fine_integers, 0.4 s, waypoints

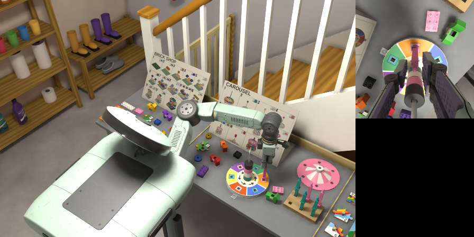R 631 -274 150, 1 0 -100, -91 -41 -1, 24. Base. Camera -459 -635 1448, 59 45 -67, 56 -82 -6
63092,-27399,15002,-26351,16963,-136,2402,0,0,0

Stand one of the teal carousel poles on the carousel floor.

63061,-31471,19449,-24979,18869,-39,3003,0,0,0
